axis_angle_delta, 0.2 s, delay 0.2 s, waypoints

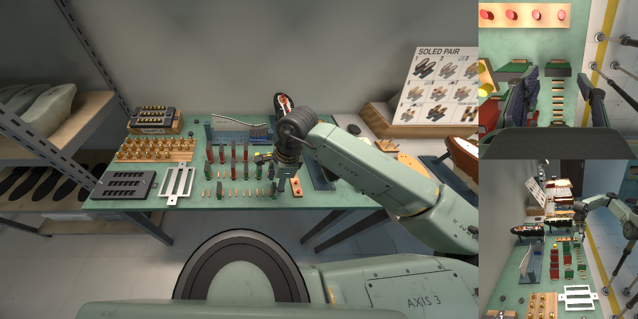R 520 -119 74, 0 0 -100, -100 -3 0, 63. Base. Head 1 50. Camera 233 2 544, 64 1 -77, 2 -100 0

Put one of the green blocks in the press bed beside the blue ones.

position: 0.0 0.0 -3.6; rotation: 0.70 0.54 -0.47 0.2; gripper: 5.8
base: 0.0 0.0 0.0
